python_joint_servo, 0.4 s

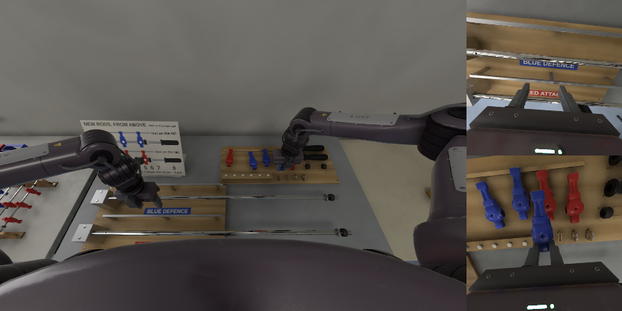R joints 89 40 -118 91 -61 -2 -39, 483 -217 77, 0 0 -100, 0 -100 0, 19. L joints 100 75 -122 128 -75 -6 -39, 297 298 139, -13 0 -99, 0 -100 0, 60. Torso joints 821. Base. Head 0 56. Camera 127 1 712, 56 0 -83, 0 -100 0
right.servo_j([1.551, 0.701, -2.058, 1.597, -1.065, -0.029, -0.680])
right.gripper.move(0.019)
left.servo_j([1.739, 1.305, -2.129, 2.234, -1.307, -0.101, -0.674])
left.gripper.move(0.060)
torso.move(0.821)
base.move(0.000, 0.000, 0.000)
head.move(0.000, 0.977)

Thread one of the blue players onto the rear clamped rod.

right.servo_j([1.613, 0.965, -2.148, 1.693, -1.026, -0.039, -0.861])
right.gripper.move(0.011)
left.servo_j([1.739, 1.304, -2.129, 2.234, -1.307, -0.101, -0.674])
head.move(0.001, 0.975)
